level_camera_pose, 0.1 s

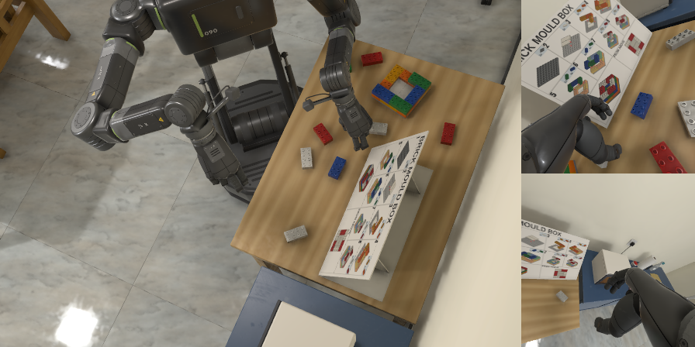R -269 1354 496, 0 100 0, 51 0 -86, 54, tips 15 12 124, 23 81 125, 6 81 125, -10 40 66, -22 39 59. L 14 1726 722, 0 100 0, -51 -1 86, 55, tips 15 -12 124, 24 -81 125, 7 -81 126, -10 -40 66, -21 -39 59. Base. Camera 1801, -14 93 34, 99 15 0
R433839374500600500551500414054t500500500i500500500m500500500r500500500l500500500 L503932430500600500449499586055t500500500i500500500m500500500r500500500l500500500 B500500500

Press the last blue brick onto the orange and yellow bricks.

R432839374500600500551500414054 L495933419499600500421499562054t500501500l500500499
